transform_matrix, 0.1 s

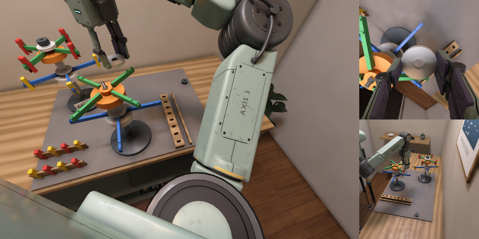R 536 329 306, 1 0 -100, 99 -16 1, 51. Base. Camera 225 24 538, 56 19 -81, 33 -95 0
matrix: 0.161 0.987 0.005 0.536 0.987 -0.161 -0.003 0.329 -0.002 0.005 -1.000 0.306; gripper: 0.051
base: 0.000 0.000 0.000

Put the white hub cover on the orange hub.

matrix: 0.160 0.987 0.002 0.489 0.987 -0.160 -0.004 0.321 -0.003 0.002 -1.000 0.325; gripper: 0.042
